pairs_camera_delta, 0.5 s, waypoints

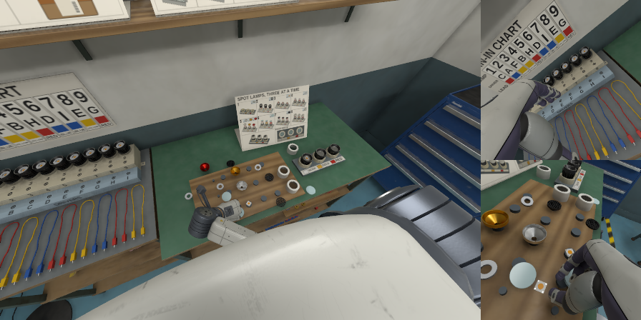R -49 205 705, -13 28 95, 95 -26 20, 5, tips 15 33 124, 15 61 125, 6 44 74, -10 40 66, -21 39 59. L -571 125 333, 0 57 82, 37 76 -53, 96, tips 15 12 123, 21 -106 124, 4 -106 125, -13 -107 122, -28 -104 102. Base. Head -22 55. Camera 745, 0 -57 -82

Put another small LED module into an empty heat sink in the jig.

R: position x=-7 y=-1 z=+34 rotation rx=-0.2 ry=-0.6 rz=-0.4 grip=+1 thumb thumb_x=+0 thumb_y=+0 thumb_z=+0 index index_x=+0 index_y=+0 index_z=+0 middle middle_x=+0 middle_y=+0 middle_z=-1 ring ring_x=+0 ring_y=+0 ring_z=+0 little little_x=+0 little_y=+0 little_z=+0 | L: position x=+0 y=+0 z=+0 | base forward=+0 left=+0 turn_left=+0.0 | head pan=+0.1 tilt=+0.0
